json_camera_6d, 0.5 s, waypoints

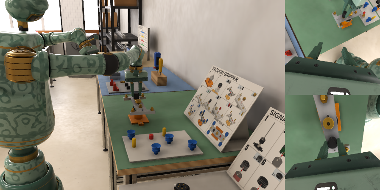R -33 -5 1383, 0 95 32, -97 8 -24, 28. L -248 -169 1504, 57 82 -2, -44 28 -86, 64. Base. Camera 555, 0 -95 -32
{"right": {"position": [-0.033, -0.005, 1.383], "rotation": [0.248, 0.310, -0.918, -0.969, 0.079, -0.235], "gripper": 0.028}, "left": {"position": [-0.248, -0.169, 1.504], "rotation": [0.699, -0.495, -0.517, -0.437, 0.276, -0.856], "gripper": 0.064}, "base": [0.000, 0.000, 0.000]}

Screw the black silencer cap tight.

{"right": {"position": [-0.033, -0.005, 1.383], "rotation": [0.234, 0.311, -0.921, -0.972, 0.074, -0.222], "gripper": 0.045}, "left": {"position": [-0.248, -0.169, 1.504], "rotation": [0.699, -0.495, -0.516, -0.437, 0.276, -0.856], "gripper": 0.064}, "base": [0.000, 0.000, 0.000]}
